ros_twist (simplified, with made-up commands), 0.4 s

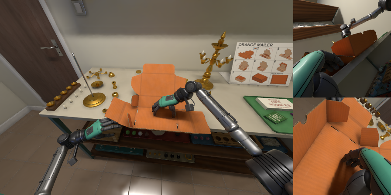R 523 -37 836, 1 1 -100, 10 99 1, 87, tips 15 -4 124, 21 98 125, 4 97 125, -12 99 122, -28 99 105. L 424 219 795, 45 -71 -54, -17 53 -83, 78, tips 15 0 125, 22 -93 126, 4 -92 125, -12 -94 122, -28 -95 107. Base. Head 7 33. Camera 148 11 1287, 75 10 -66, 11 -99 -2

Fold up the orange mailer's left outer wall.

right_twist: {linear: {x: 0.000, y: 0.000, z: 0.000}, angular: {x: 0.00, y: 0.00, z: 0.00}}
right_gripper: {position: 0.086}
right_thumb: {thumb_x: 0.000, thumb_y: 0.000, thumb_z: 0.000}
right_index: {index_x: 0.000, index_y: 0.000, index_z: 0.000}
right_middle: {middle_x: 0.000, middle_y: 0.000, middle_z: 0.000}
right_ring: {ring_x: 0.000, ring_y: 0.000, ring_z: 0.000}
right_little: {little_x: 0.000, little_y: 0.000, little_z: 0.000}
left_twist: {linear: {x: 0.013, y: -0.015, z: 0.101}, angular: {x: 0.37, y: 0.21, z: -0.47}}
left_gripper: {position: 0.079}
left_thumb: {thumb_x: 0.000, thumb_y: 0.000, thumb_z: 0.000}
left_index: {index_x: 0.000, index_y: 0.000, index_z: 0.000}
left_middle: {middle_x: 0.001, middle_y: -0.002, middle_z: 0.000}
left_ring: {ring_x: 0.000, ring_y: 0.000, ring_z: 0.000}
left_little: {little_x: 0.000, little_y: 0.000, little_z: 0.000}
cmd_vel: {linear: {x: 0.000, y: 0.000}, angular: {z: 0.000}}
head: {pan: 0.00, tilt: 0.00}
